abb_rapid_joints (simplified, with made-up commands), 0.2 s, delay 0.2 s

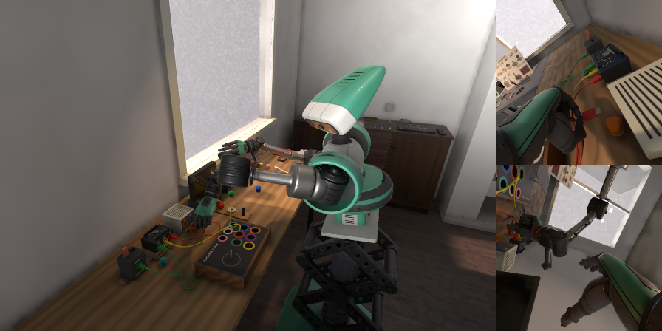R joints 49 36 -37 105 116 -34 -124, 571 13 278, 79 60 -14, -53 77 35, 96, tips 15 -12 123, 21 106 124, 4 106 125, -13 107 122, -28 104 102. L joints 113 27 -128 87 82 -97 157, 537 255 50, 6 12 -99, 15 -98 -11, 0, tips 17 -38 107, 19 -53 108, 7 -45 64, -10 -43 57, -22 -41 52. Torso joints 209. Base. Camera -36 992 746, 39 -82 -41, -90 -43 0
T_ROB_R: MoveAbsJ [49.1,35.8,-36.5,105.2,116.3,-33.5,-123.6], v10, fine, tool0;
T_ROB_R: g_MoveTo 96.0;
T_ROB_R: Set_thumb [15.0,-12.1,123.0];
T_ROB_R: Set_index [21.1,105.7,124.2];
T_ROB_R: Set_middle [4.0,106.4,125.3];
T_ROB_R: Set_ring [-12.5,106.8,121.6];
T_ROB_R: Set_little [-28.1,104.4,102.2];
T_ROB_L: MoveAbsJ [112.9,27.5,-127.9,87.5,81.8,-96.9,156.6], v10, fine, tool0;
T_ROB_L: g_MoveTo 0.0;
T_ROB_L: Set_thumb [16.9,-37.8,106.5];
T_ROB_L: Set_index [19.0,-52.5,108.1];
T_ROB_L: Set_middle [6.9,-44.7,63.5];
T_ROB_L: Set_ring [-10.3,-42.6,56.9];
T_ROB_L: Set_little [-21.6,-41.2,51.8];
Set_torso [209.4];
Set_base [0.0,0.0,0.0];

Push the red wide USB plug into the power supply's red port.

T_ROB_R: MoveAbsJ [49.2,35.8,-36.5,105.2,116.3,-33.5,-123.5], v10, fine, tool0;
T_ROB_R: Set_thumb [14.9,-12.0,123.1];
T_ROB_R: Set_index [21.1,105.6,124.3];
T_ROB_R: Set_middle [3.9,106.3,125.3];
T_ROB_R: Set_ring [-12.6,106.7,121.6];
T_ROB_R: Set_little [-28.2,104.3,102.2];
T_ROB_L: MoveAbsJ [110.7,23.9,-128.3,79.1,82.2,-94.6,152.6], v200, fine, tool0;
T_ROB_L: Set_thumb [17.9,-43.9,103.5];
T_ROB_L: Set_index [20.0,-47.5,105.1];
T_ROB_L: Set_middle [6.9,-45.4,62.5];
T_ROB_L: Set_ring [-10.4,-43.2,56.2];
T_ROB_L: Set_little [-21.6,-42.2,50.8];
